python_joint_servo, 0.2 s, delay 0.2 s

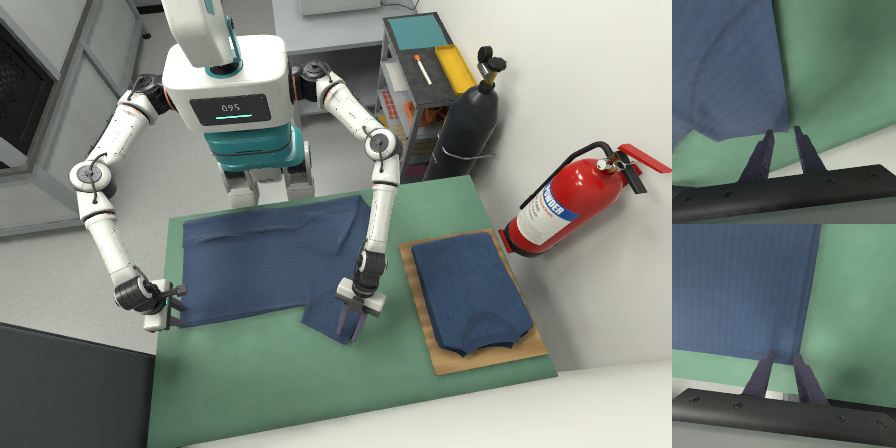R joints 90 21 -115 48 -73 72 -69, 614 -233 831, -1 0 -100, 100 6 -1, 36. L joints 90 34 -123 56 -54 30 155, 712 265 837, 50 -30 -81, 51 86 0, 37. Torso joints 359. Base. Camera 872 232 1823, -47 3 -88, 10 100 -2
right.servo_j([1.577, 0.365, -2.004, 0.841, -1.266, 1.265, -1.210])
right.gripper.move(0.036)
left.servo_j([1.576, 0.596, -2.143, 0.972, -0.939, 0.518, 2.698])
left.gripper.move(0.037)
torso.move(0.359)
base.move(0.000, 0.000, 0.000)

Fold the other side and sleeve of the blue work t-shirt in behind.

right.servo_j([1.544, 0.350, -2.004, 0.809, -1.274, 1.237, -1.221])
left.servo_j([1.524, 0.570, -2.118, 0.915, -0.922, 0.511, 2.659])
